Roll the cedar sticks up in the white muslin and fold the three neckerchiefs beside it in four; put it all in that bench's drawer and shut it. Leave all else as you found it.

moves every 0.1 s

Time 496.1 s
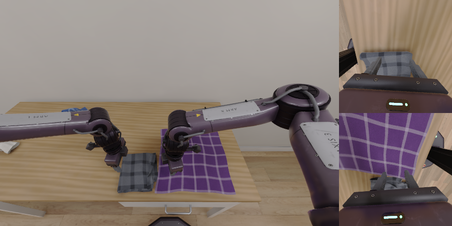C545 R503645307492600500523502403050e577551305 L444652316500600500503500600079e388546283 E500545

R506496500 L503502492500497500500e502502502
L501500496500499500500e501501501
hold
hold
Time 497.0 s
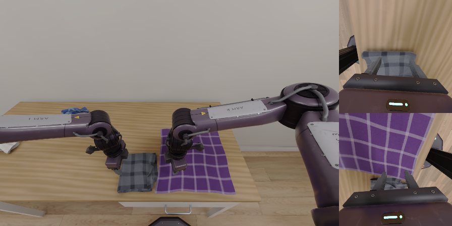C545 R505644308491600500525502403050e580550304 L445652314500600500500500600079e388547283 E500545

hold
hold
L503504495
L505508491
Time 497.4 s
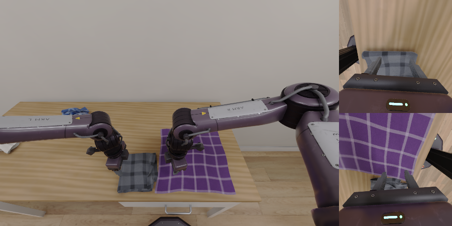C545 R505644308491600500525502403050e580550304 L445654313500600500500500600079e388547283 E500545

L507512487
L508515485
L506514488
L503510493
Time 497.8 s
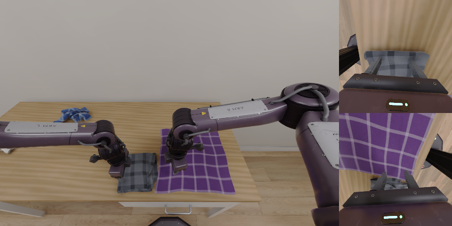C545 R505644308491600500525502403050e580550304 L447659308500600500500500600079e389551285 E500545

L501508497
R500500499500500500497 L500507499
R496501498500501499497 L498505499
R492502497500502499500 L496503499
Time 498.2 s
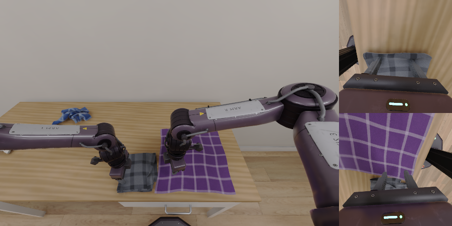C545 R504644307492600500525502403047e578550304 L447663308500600500500500600079e389552285 E500545

R487503496501503499500 L494502499
R484504495500504499495 L492501499
R483504495500504499500 L490500499
R483504495500504499497 L490501499
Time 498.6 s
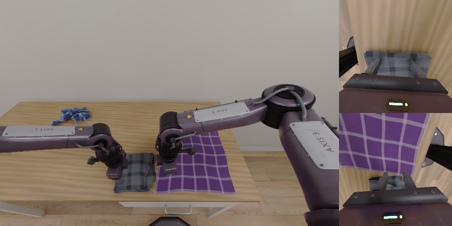C545 R496646306493600500519501402039e571552306 L443663308500600500500500600079e387552283 E500545

R483504496500504499500e478502504 L491501499
R483504496500504498500 L491500499
R483504495500504498500 L491501499e494504493
R483504495500504499495 L491501499e493506492
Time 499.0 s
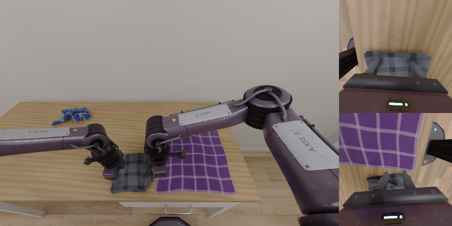C545 R489648304496600500513501401039e560554308 L440663308500600500500500600079e385553280 E500545

R484504495500504499500 L490500499e494504492
R484504495500504499497 L490501499
R483504495500504499500 L491501499
R483504495500504499497e478501498 L491500499
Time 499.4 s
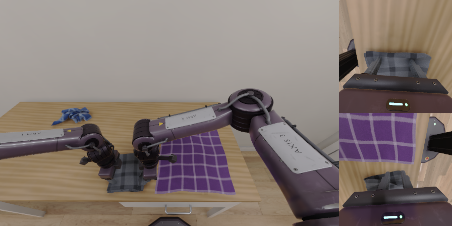C545 R481651303498600500507500400031e551556308 L436663308500600500500500600079e382554276 E500545

R484504495500504499500e477499498 L491500499
R484504495500504499500e479501497 L491501498
R486503496500503499500 L492500498
R488502497500503500500 L494501499
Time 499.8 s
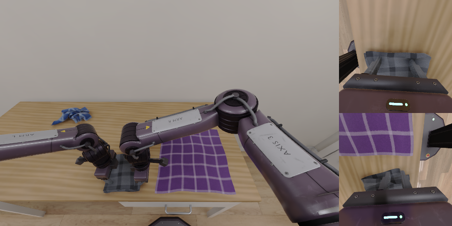C545 R473652301500600500501500400028e542556307 L432663308500600500500500600079e380553273 E500545

L497500499
R499500499500500500497
R501499499
hold
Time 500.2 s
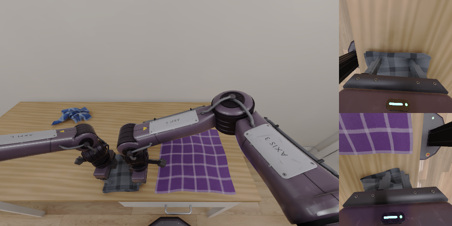C545 R472653301500600500500500400026e541557306 L431663308500600500500500600079e380553273 E500545

hold
hold
hold
R495502498
R488505497
